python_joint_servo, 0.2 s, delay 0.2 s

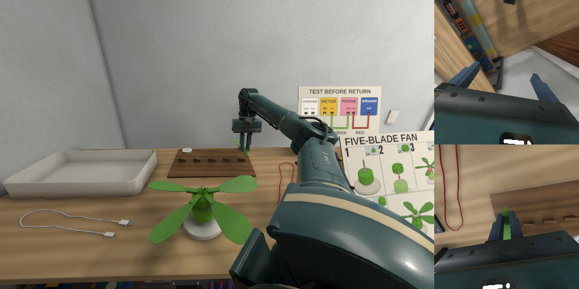R joints 110 83 -94 57 -94 107 -156, 351 -670 121, -3 6 -100, 76 64 2, 14. L joints 138 29 -119 76 -50 98 -141, 485 191 287, 0 0 -100, 0 100 0, 110. Torso joints 265. Base. Head -55 24. Camera 81 -76 427, 52 -75 -41, -82 -57 0
right.servo_j([1.912, 1.442, -1.647, 0.988, -1.637, 1.869, -2.729])
right.gripper.move(0.014)
left.servo_j([2.401, 0.507, -2.082, 1.323, -0.881, 1.713, -2.464])
left.gripper.move(0.110)
torso.move(0.265)
base.move(0.000, 0.000, 0.000)
head.move(-0.965, 0.424)

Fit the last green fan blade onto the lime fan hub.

right.servo_j([1.947, 1.406, -1.552, 1.324, -1.565, 1.995, -2.370])
right.gripper.move(0.000)
head.move(-0.963, 0.424)
